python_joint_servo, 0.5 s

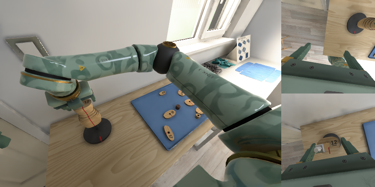R joints 112 6 -88 97 -145 110 51, 535 52 234, 47 3 -88, 8 -100 1, 81. L joints 139 59 -101 122 156 -120 103, 414 256 298, 0 0 -100, 0 -100 0, 110. Torso joints 219. Base. Head -28 42. Camera 194 -39 519, 66 -35 -67, -47 -88 0
right.servo_j([1.958, 0.097, -1.538, 1.686, -2.531, 1.918, 0.886])
right.gripper.move(0.081)
left.servo_j([2.420, 1.034, -1.763, 2.124, 2.726, -2.095, 1.803])
left.gripper.move(0.110)
torso.move(0.219)
base.move(0.000, 0.000, 0.000)
head.move(-0.490, 0.731)

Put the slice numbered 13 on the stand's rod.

right.servo_j([2.004, 0.132, -1.491, 1.801, -2.459, 1.999, 0.899])
left.servo_j([2.420, 1.033, -1.763, 2.123, 2.725, -2.095, 1.803])
